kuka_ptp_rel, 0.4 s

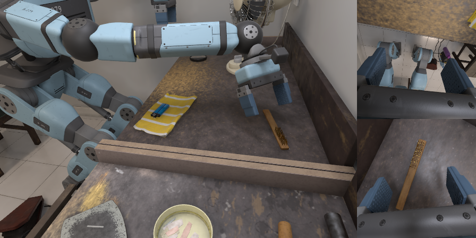R joints 77 14 -69 32 -145 75 71, 906 -356 70, 37 -44 -82, -77 -64 0, 93. L joints 92 12 -84 90 92 -96 79, 564 -32 211, 0 0 -100, 0 -100 0, 94. Torso joints 164. Camera 836 -865 357, -25 80 -55, 96 25 -8

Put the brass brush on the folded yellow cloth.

R: PTP_REL {A1 -0.04, A2 -1.10, A3 -3.71, A4 -1.70, A5 2.49, A6 -1.57, A7 1.93}
L: PTP_REL {A1 0.02, A2 -0.02, A3 0.03, A4 -0.06, A5 0.04, A6 -0.03, A7 -0.05}
